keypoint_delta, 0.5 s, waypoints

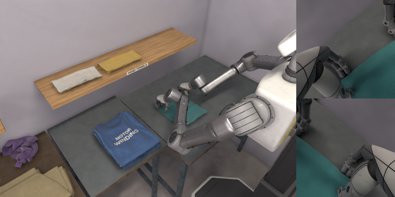R 247 1122 1244, 0 100 0, -68 0 73, 32, tips 14 25 134, 25 74 135, 7 73 135, -11 74 131. L 103 1122 1135, 0 100 0, 57 0 -82, 34, tips 14 -25 133, 25 -75 135, 6 -75 135, -11 -74 131. Base. Camera 1139, 0 67 74, 100 0 0

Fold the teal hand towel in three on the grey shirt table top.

R503503497493500508508500491t501507500i500494500m500495500r500494500 L503504495487501521518501477t501480496i499513497m500509498r500506500 B500500500
